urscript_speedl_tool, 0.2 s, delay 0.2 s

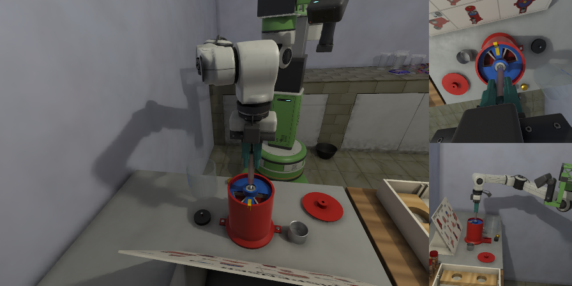R 70 285 381, 0 100 1, -98 0 21, 15. Base. Camera 536, -4 51 86, 100 7 0

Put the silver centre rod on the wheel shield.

speedl(in_tool([0.001, 0.000, 0.024, 0.00, 0.00, 0.00]), a=5)
rq_move(255)
set_base([0.000, 0.000, 0.00])
